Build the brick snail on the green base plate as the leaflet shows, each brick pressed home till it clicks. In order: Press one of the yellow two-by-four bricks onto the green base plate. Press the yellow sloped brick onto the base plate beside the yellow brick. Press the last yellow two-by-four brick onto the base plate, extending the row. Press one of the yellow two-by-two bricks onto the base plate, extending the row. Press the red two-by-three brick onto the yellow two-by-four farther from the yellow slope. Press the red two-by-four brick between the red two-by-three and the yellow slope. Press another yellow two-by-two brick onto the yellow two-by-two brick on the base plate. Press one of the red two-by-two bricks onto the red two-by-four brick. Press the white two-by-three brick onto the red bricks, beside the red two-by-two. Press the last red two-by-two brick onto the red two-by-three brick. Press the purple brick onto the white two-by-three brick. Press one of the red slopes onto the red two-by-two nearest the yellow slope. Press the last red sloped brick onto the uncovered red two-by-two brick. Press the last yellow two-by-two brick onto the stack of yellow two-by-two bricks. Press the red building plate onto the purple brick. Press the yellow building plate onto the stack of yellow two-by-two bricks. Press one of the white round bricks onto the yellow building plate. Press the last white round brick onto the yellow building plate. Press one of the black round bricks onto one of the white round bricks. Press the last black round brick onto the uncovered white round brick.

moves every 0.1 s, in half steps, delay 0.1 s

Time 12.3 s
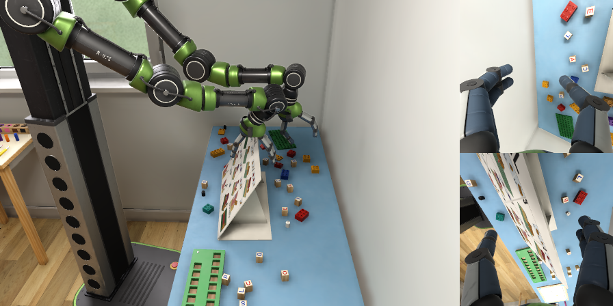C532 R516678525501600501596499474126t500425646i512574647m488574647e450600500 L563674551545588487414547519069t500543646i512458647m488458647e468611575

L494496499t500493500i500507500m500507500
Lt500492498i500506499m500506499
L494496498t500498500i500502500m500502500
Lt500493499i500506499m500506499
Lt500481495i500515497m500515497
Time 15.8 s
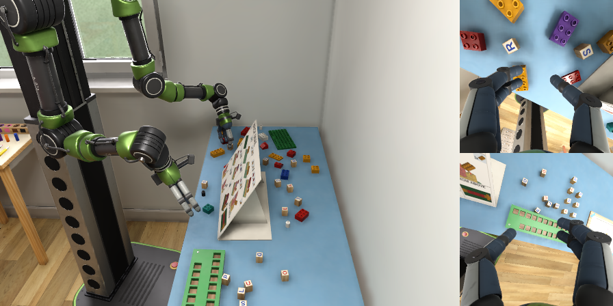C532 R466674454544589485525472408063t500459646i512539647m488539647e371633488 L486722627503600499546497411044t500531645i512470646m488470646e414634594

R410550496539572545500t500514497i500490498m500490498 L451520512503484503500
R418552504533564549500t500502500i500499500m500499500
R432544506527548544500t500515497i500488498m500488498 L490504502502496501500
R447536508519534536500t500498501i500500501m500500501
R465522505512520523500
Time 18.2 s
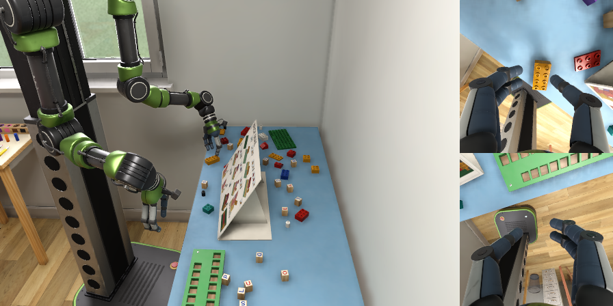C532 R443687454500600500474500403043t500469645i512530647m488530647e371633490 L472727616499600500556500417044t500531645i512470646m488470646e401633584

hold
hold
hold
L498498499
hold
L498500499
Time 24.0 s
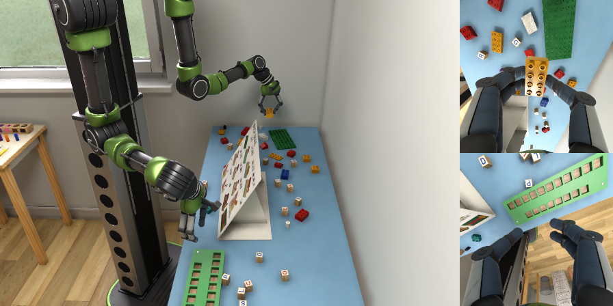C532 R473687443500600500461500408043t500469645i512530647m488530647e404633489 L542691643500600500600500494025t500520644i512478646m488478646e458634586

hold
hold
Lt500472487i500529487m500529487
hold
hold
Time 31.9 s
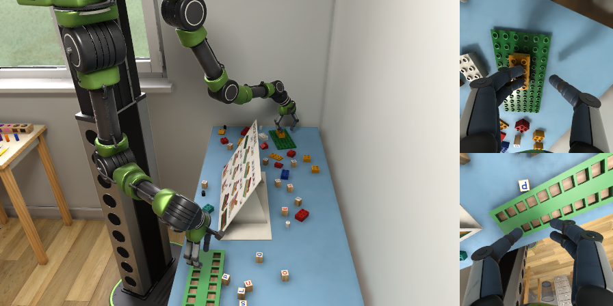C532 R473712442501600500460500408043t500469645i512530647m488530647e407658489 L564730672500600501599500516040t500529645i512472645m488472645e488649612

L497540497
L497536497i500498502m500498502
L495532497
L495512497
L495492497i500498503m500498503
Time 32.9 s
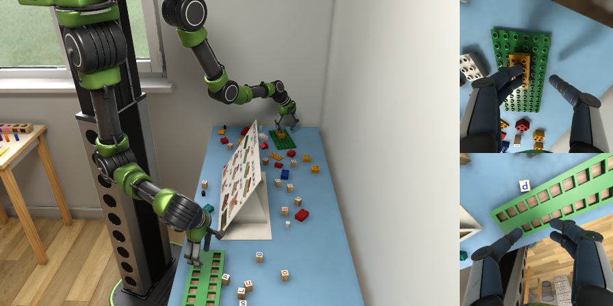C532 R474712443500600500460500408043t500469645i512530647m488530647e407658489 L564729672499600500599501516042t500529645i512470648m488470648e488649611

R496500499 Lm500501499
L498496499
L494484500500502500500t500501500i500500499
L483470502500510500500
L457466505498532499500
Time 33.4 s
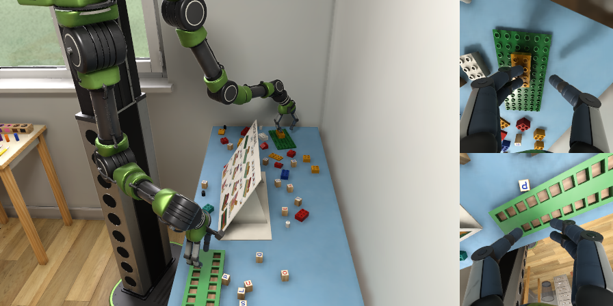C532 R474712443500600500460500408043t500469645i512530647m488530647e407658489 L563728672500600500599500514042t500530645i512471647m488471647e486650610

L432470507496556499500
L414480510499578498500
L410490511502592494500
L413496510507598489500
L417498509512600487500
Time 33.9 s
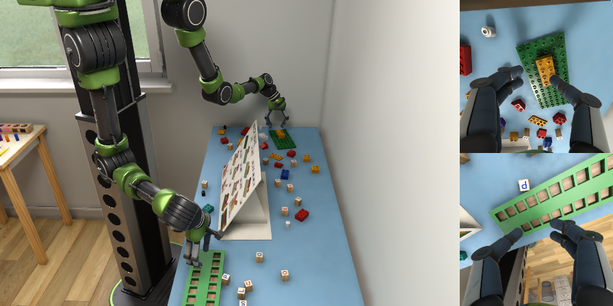C532 R473711443500600500460500408043t500469645i512530647m488530647e407658489 L548724674502600501594499465042t500530645i512471647m488471647e480651612

L421500508518600486500
L426500507522600487500
L428502506527600491500
L431502504531600494500
L432502505534598497500
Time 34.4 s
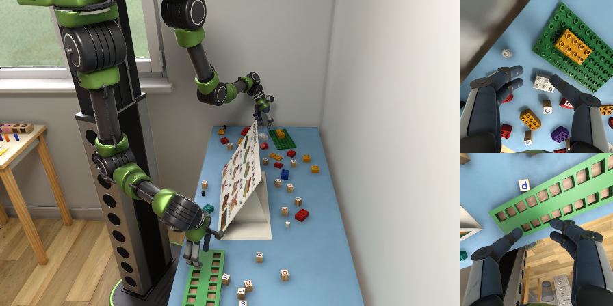C532 R473712443500600500460500408043t500469645i512530647m488530647e407658489 L535724676512599510556501417042t500530645i512471647m488471647e476652612

L432500505535598501500
L432502505533596507500
L434500505534596513500
L434502505532596519500
L434502505529598522500
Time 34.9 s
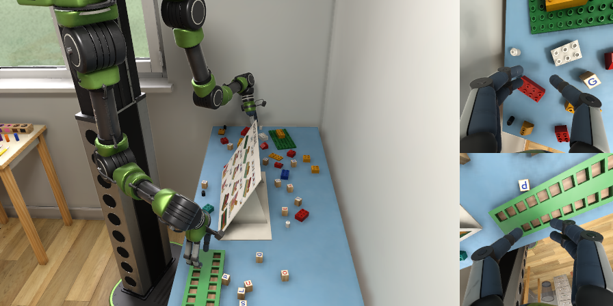C532 R473712443500600500460500408043t500469645i512530647m488530647e407658489 L521725677521595523487526404042t500530645i512471647m488471647e471655606

L434502505526598526500
L434502507519598530500
L434500507512596534500
L433500509505596536500
L433500509497596536500
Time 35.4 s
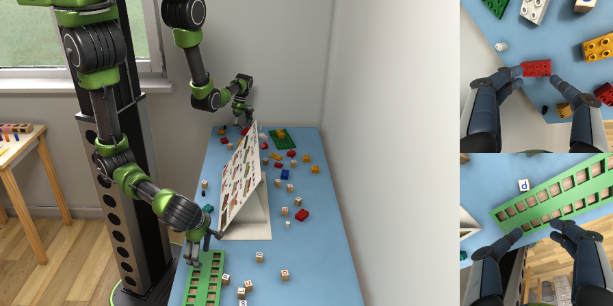C532 R473712443500600500460500408043t500469645i512530647m488530647e407658489 L509726679519596522431529434042t500530645i512471647m488471647e470656603

L433502509487596534500
L431502511477594531500
L431502511469592529500
L428500514460590525500
L426502513454588519500
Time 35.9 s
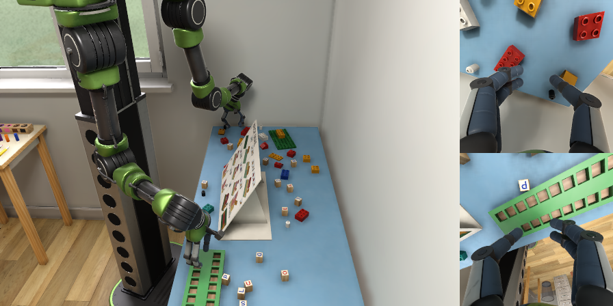C532 R473712443500600500460500408043t500469645i512530647m488530647e407658489 L495726681505600499400505495042t500530645i512471647m488471647e471655607

L424502513454582510500
L427502512456574503500
L435502510467560500500
L447500506478546496500
L464500503488528497500
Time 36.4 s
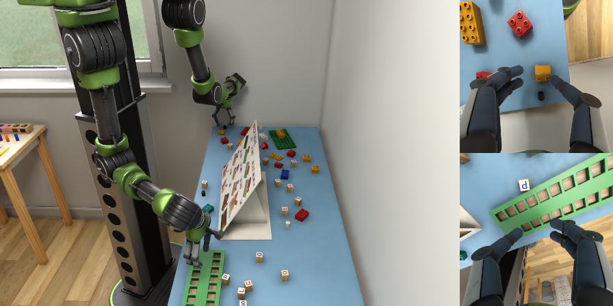C532 R473711443500600500460500408043t500469645i512530647m488530647e407658489 L481727683495596472409507540042t500530645i512471647m488471647e470653613

hold
hold
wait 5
L499498498
hold
hold
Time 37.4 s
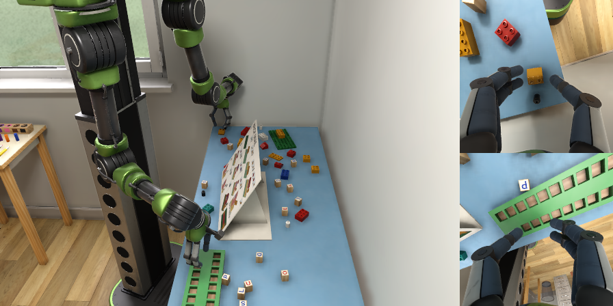C532 R473712443500600500460500408043t500469645i512530647m488530647e407658489 L479727683494595470411508546042t500530645i512471647m488471647e469653613

hold
L501510498500502500500
L503522497
L505532497
L503534497498502499500
L502532499
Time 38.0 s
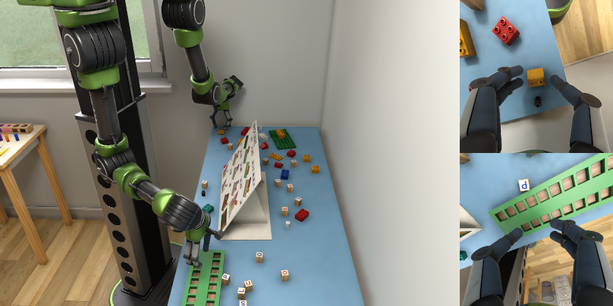C532 R473712443500600500460500408043t500469645i512530647m488530647e407658489 L479731683493595470412508546042t500530645i512471647m488471647e470653613

L500526500t500496500i500504500m500505499
L500518500t500488500i500512500m500512499
L498512499m500512500
Lt500498500i500502500m500502500
Lt500496498i500502498m500504498
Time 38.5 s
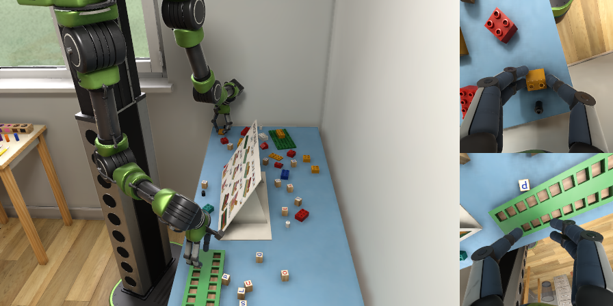C532 R473712443500600500460500408043t500469645i512530647m488530647e407658489 L480735683493595469412509547026t500522646i512481647m488478647e471652615

Lt500491497i500504498m500508497
Lt500488496i500508498m500510497
Lt500490496i500506498m500510497
Lt500490497i500506499m500513497
Lm500514496
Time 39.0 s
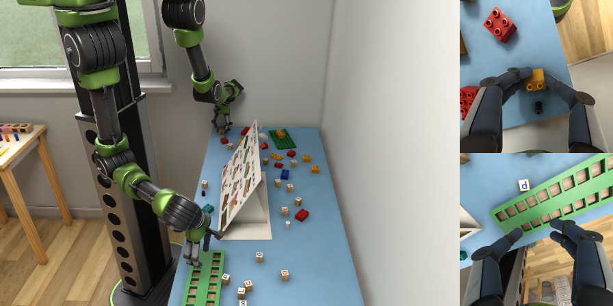C532 R473712443500600500460500408043t500469645i512530647m488530647e407658489 L480735683493595469412509547020t500519644i512487644m488477647e471652615

Lm500515496
L499496498502500501500
L499482498
L501462498508498500500
L511440497519488499500t500491497m500516495
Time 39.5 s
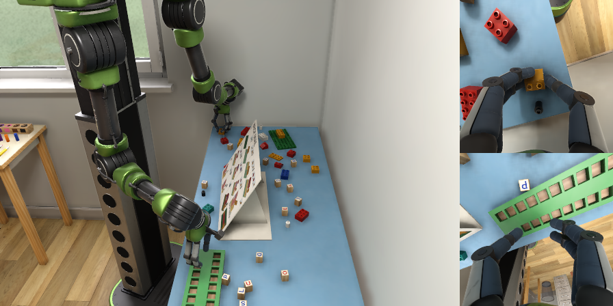C532 R473712443500600500460500408043t500469645i512530647m488530647e407658489 L480734683493595470412508547019t500519644i512489644m488477647e471652615

L526426495533474499500
L545432493544454497500
L558446493551436495500
L564464494550422491500
L566478495548414484500
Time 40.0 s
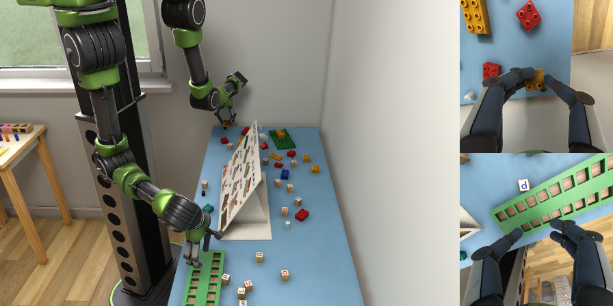C532 R473712443500600500460500408043t500469645i512530647m488530647e407658489 L487722682499600494403500524019t500519644i512489644m488477647e469655605

L566488495541410478500
L563492496536408472500
L561494497529406468500
L561496498521406466500
L559498497514406462500
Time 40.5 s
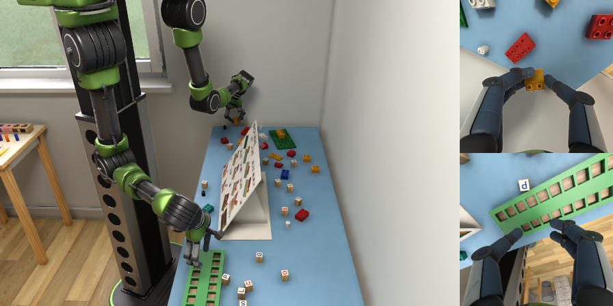C532 R473712443500600500460500408043t500469645i512530647m488530647e407658489 L501720682509597524408517465019t500519644i512489644m488477647e469656601

L559498497508406461500
L559498497502404461500
L560498499497404464500
L560498499491404464500
L560498499488404466500
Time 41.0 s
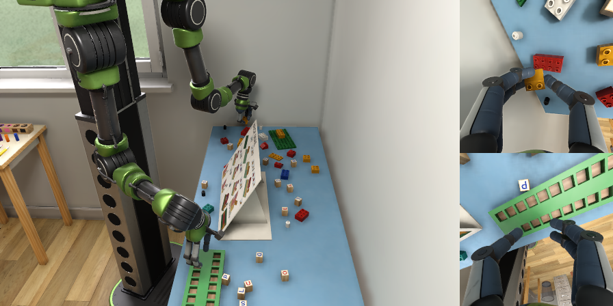C532 R473712443500600500460500408043t500469645i512530647m488530647e407658489 L515720682513592536461538416019t500519644i512489644m488477647e471656603

L558498499486404467500
L558498499483404471500
L560496499482404475500
L562496500481404478500t500491498i500501500m500517495
L563496498484402481500
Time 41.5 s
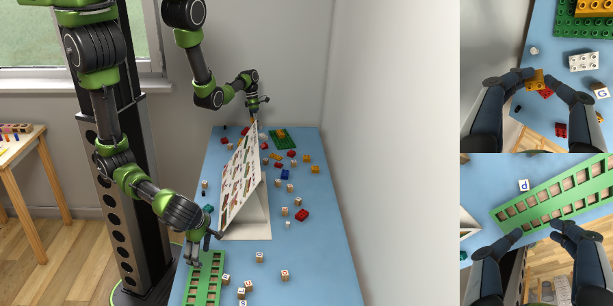C532 R473712443500600500460500408043t500469645i512530647m488530647e407658489 L527720683507594534528530409019t500519644i512489644m488477647e473654607

L566496499486402482500
L569498498490402483500
L571498498494400482500
L577500498500400484500
L582502497505402483500
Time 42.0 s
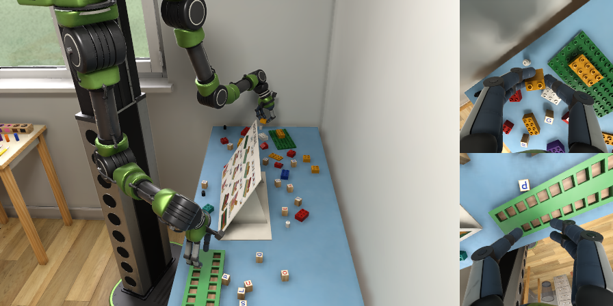C532 R473712443500600500460500408043t500469645i512530647m488530647e407658489 L541720683496596529582520447018t500520645i512490644m488478647e477653607

L586508496509412482500
L583516497511426482500
L563526496508450486500
L540530498
L517524498
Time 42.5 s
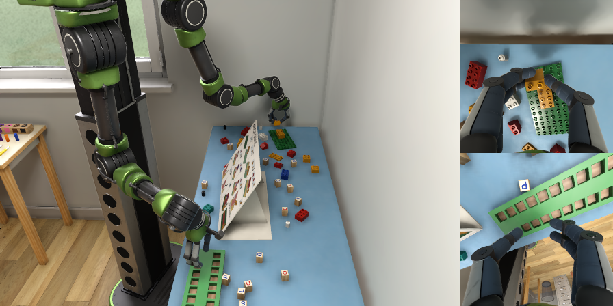C532 R474712443500600500460500408043t500469645i512530647m488530647e407658489 L555724682491595530599513490018t500520645i512490644m488478647e483652607

hold
hold
hold
hold
L498506501500502500500
L497512505500504500500
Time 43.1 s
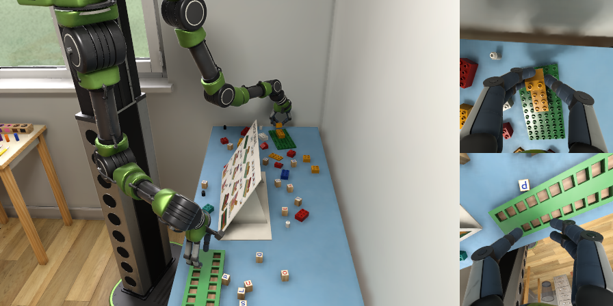C532 R473712443500600500460500408043t500469645i512530647m488530647e407658489 L556726682491595530599512492018t500520645i512490644m488478647e484652608

L495522505
L495526503
L498526499
L499522498
L499516496
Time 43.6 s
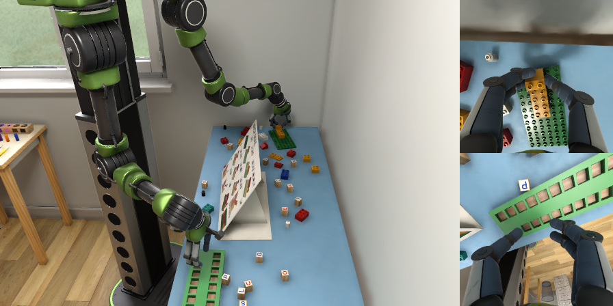C532 R473712443500600500460500408043t500469645i512530647m488530647e407658489 L556731683492595530599512490018t500520645i512490644m488478647e485651609

L499510498500500500500
L497506497
L496504499
hold
L498500499
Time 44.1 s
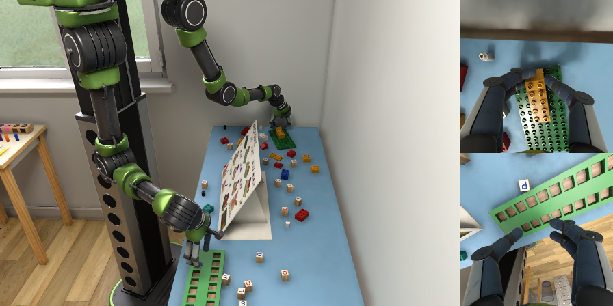C532 R474712443500600500460500408043t500469645i512530647m488530647e407658489 L556733683492595530599512490018t500520645i512490644m488478647e485651609

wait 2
L498504499499500502500t500487495i500504498m500521492
L498510499501500504500t500485495m500522492
L498512499501498504500t500484494i500505498m500523491
L497514497501498504500t500489496i500502499m500518494
L496506499500500500500t500497499i500499500m500506498
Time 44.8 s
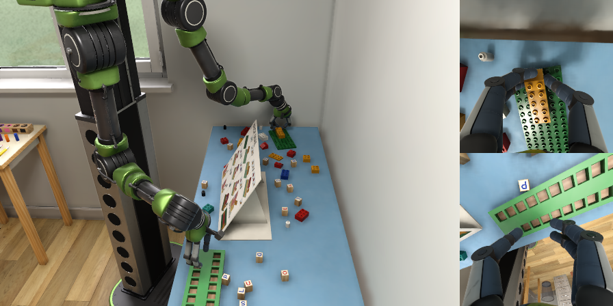C532 R473712442500600500460500408043t500469645i512530647m488530647e407658489 L556733683490595531599514490016t500518645i512494642m488477647e486650610

L496498499497502495500t500502500i500497501m500500501
L494486500487502493500t500503500i500495501m500499500
L494474500480498490500t500504500i500494501m500498500
L490466499476488489500t500504500i500494501m500497499
L482466497476476488500t500508501i500486503m500494500
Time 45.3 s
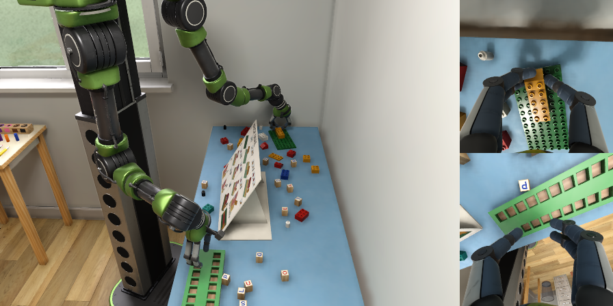C532 R474712443500600500460500408043t500469645i512530647m488530647e407658489 L556733682492596526599511490022t500521644i512490643m488475647e486650610

L472474490477468486500t500506501i500486503m500497500
L464484486475462485500i500488503m500499500
L462492486474460487500i500493501
L468496487476460489500
L477500492483466493500i500498500
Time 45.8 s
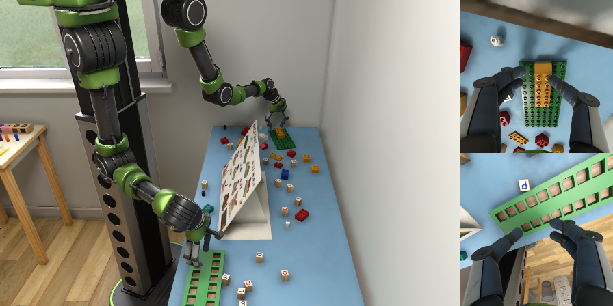C532 R473712443500600500460500408043t500469645i512530647m488530647e407658489 L551728680498600507599501512038t500528645i512474646m488471647e480652609

L487506494490474497500
L492512498496484499500
L496520499
L496528499
L496534499m500501500
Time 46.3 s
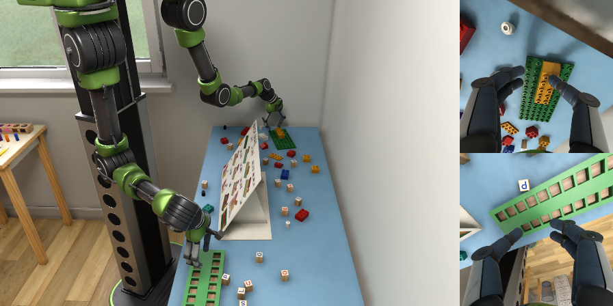C532 R473712442500600500460500408043t500469645i512530647m488530647e407658489 L549729679501600501597499526039t500528645i512473646m488471647e480652609

L495538497t500501501
L495538497
L495538497t500504503
L493534496t500505503
L491518496t500507504
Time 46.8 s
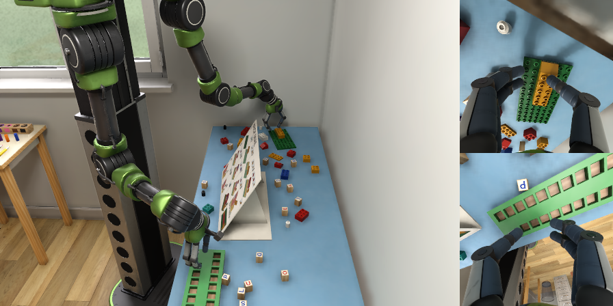C532 R473712442501600500460501408043t500469645i512530647m488530647e407658489 L550730680503600502596496526035t500525643i512473646m488472647e480652610

L488498497t500508504
L490482497t500508504
L494472498t500507503
L498472499
Lt500499499
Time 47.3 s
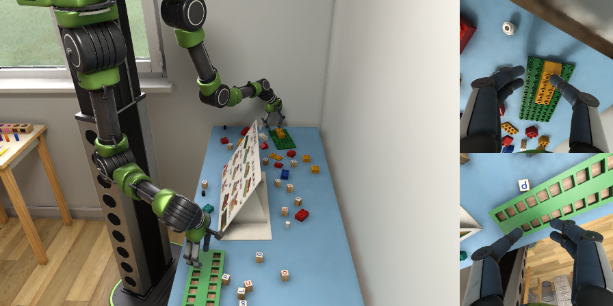C532 R474712443500600500460500408043t500469645i512530647m488530647e407658489 L548728680501600501596499526042t500532647i512473646m488472647e479653608

Lt500496498
hold
hold
hold
L493484496t500502500i500497501m500498500
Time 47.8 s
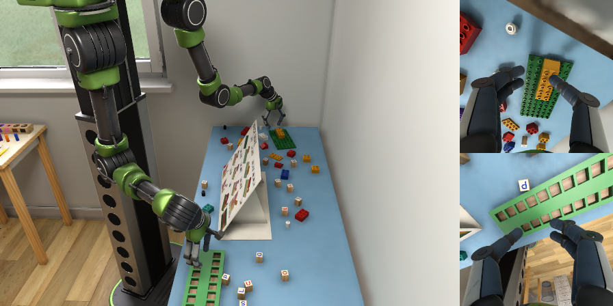C532 R473712443500600500460500408043t500469645i512530647m488530647e407658489 L549726679500600501597500526039t500529646i512473646m488472647e479653608

L480470489500502500500
L452470471500512500500i500497500
L420480450500522500500
L396494433500532500500
L381506425500540500500
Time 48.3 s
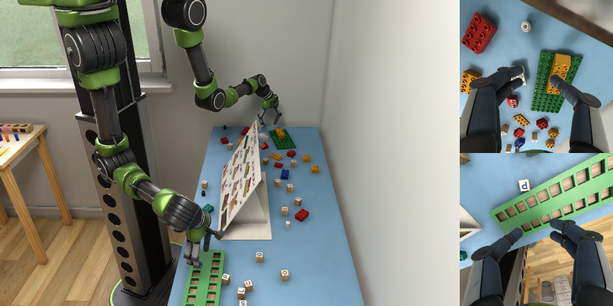C532 R474712443500600500460500408043t500469645i512530647m488530647e407658489 L539722673500600501599500517043t500531646i512470647m488470647e471656600

L374514421498548499500
L374518421498550499500
L379520424498546499500
L390518429500538500500
L412514443500528500500
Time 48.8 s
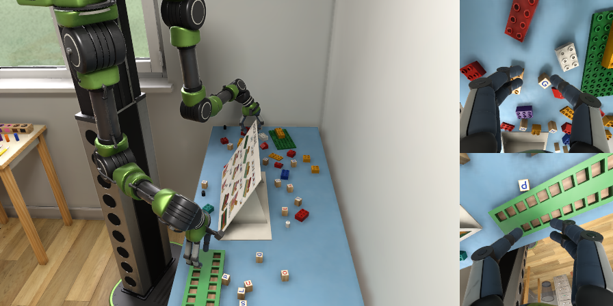C532 R473712443500600500460500408043t500469645i512530647m488530647e407658489 L517725660501600501599500489044t500531646i512470646m488470647e461659587

L435510458499518502500
L461506475
hold
hold
hold
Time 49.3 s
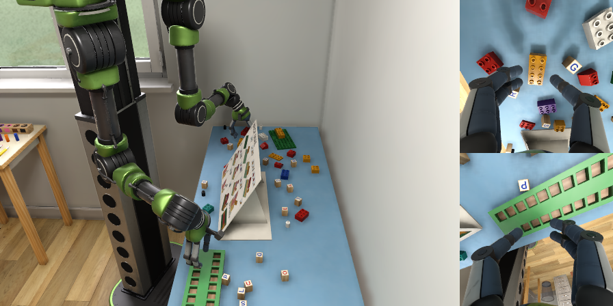C532 R473712442500600500460500408043t500469645i512530647m488530647e407658489 L506727653500600501598500478044t500531646i512470646m488470647e457659578

hold
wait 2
L500512500500502500500
L501524498
L501534498
L501536498
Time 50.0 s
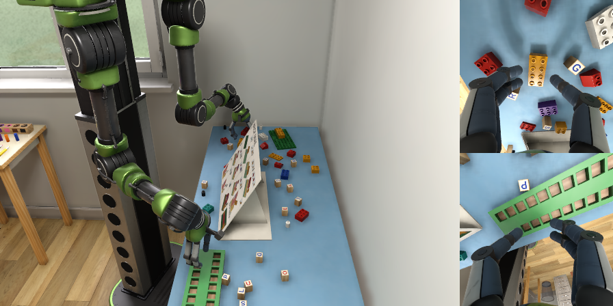C532 R473712442500600500460500408043t500469645i512530647m488530647e407658489 L506729653500600500597500478044t500531646i512470646m488470647e457659578

L501534498
L498528499t500495499i500504500m500505499
L498520499t500494499i500505500m500506499
L498514499t500494500
Lt500495500i500505500m500505500
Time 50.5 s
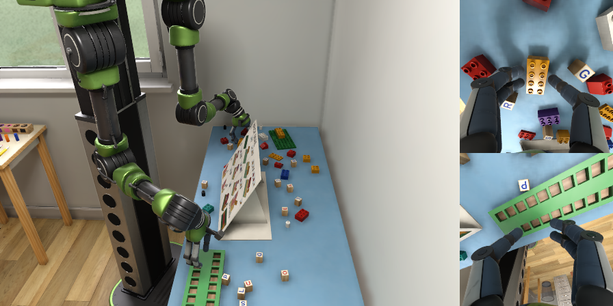C532 R473712443500600500460500408043t500469645i512530647m488530647e407658489 L507735652500600500597500478034t500526645i512474646m488475646e457659579

Lt500496500i500505500m500504500
Lt500495500m500504500
Lt500501500i500505500m500499500
Lt500494498i500505499m500504499
Lt500481492i500514495m500515495
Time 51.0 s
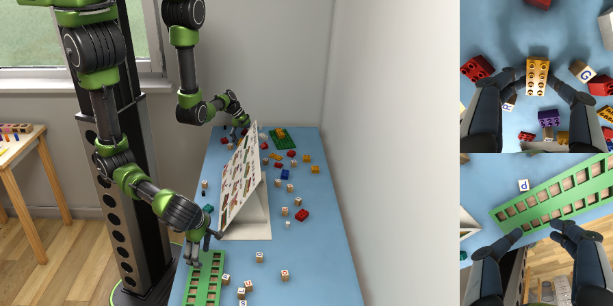C532 R473712442500600500460500408043t500469645i512530647m488530647e407658489 L507736652500600501597500478029t500524646i512478647m488477646e457659579

Lt500469485i500522491m500524491
Lt500468483i500525489m500526489
L498496499i500526489
L498480499t500470485
L502458501
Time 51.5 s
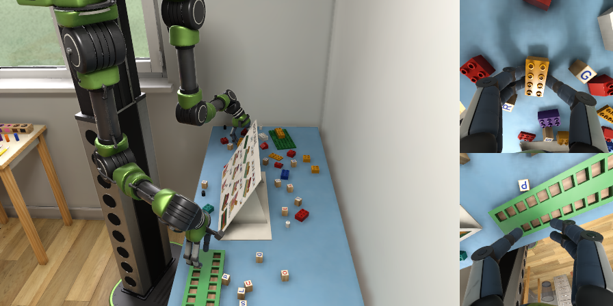C532 R473712443500600500460500408043t500469645i512530647m488530647e407658489 L507735652500600500597500478025t500520644i512478646m488478646e457659579

L522434502498496499500
L549420503498492499500
L588428505500484500500
L617444504499476502500
L640466504499468502500
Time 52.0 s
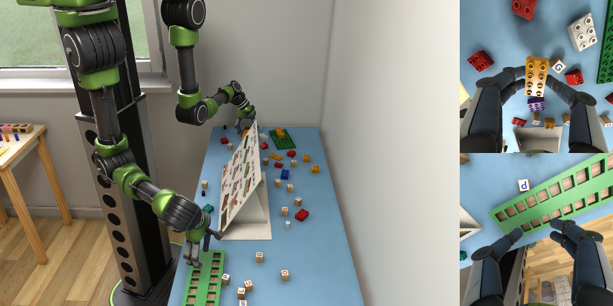C532 R473712442500600500460500408043t500469645i512530647m488530647e407658489 L518722653499600500599501485025t500520644i512478646m488478646e458659581

L650482505499464502500
L654492504499464502500
L652498505499466502500
L644506505499470502500
L628514503502476501500
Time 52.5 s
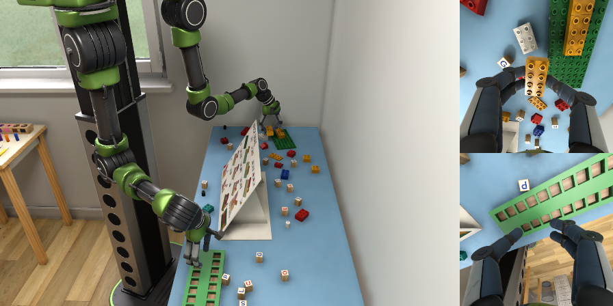C532 R473712443500600500460500408043t500469645i512530647m488530647e407658489 L547721654496600499600504508025t500520644i512478646m488478646e470657593

L593526502
L556532500502492499500
L525526500501496498500
hold
hold
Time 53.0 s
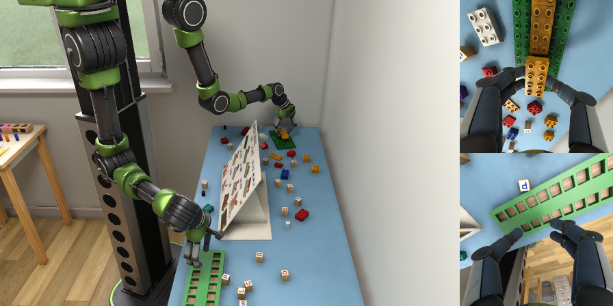C532 R474712443500600500460500408043t500469645i512530647m488530647e407658489 L560726655496600499599504515025t500520644i512478646m488478646e479655598

hold
hold
L497506497499500502500
L497512497500500506500t500471486i500527488m500527489
L498522499
L498528499
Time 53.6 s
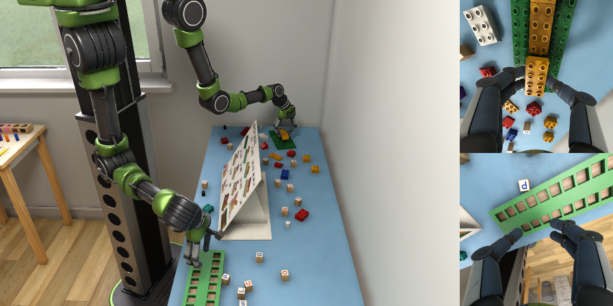C532 R473712443500600500460500408043t500469645i512530647m488530647e407658489 L560727654495600499599505515025t500520644i512478646m488478646e479655599

L498530501
L498524501
L498516501
L498510501
L498506501
